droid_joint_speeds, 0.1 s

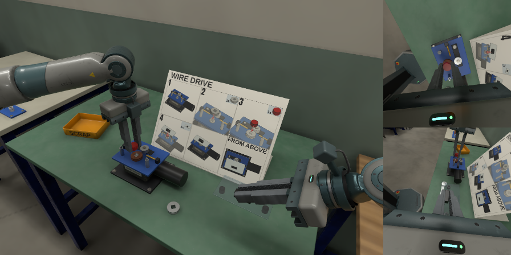R joints -4 70 15 112 -63 75 -55, 482 -393 1027, 25 76 -60, 95 -32 -1, 13. L joints 82 5 -77 78 -101 100 131, 638 -63 977, 0 0 -100, 87 -50 0, 24. Torso joints 725. Base. Camera 142 -337 1445, 79 15 -60, 19 -98 2

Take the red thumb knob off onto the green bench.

[0.01, 0.00, -0.02, 0.00, -0.01, -0.01, 0.00, 1.00, 0.11, 0.43, -0.16, 0.18, 0.17, -0.14, -0.74, 1.00, 0.005, 0.000, 0.000, 0.00]
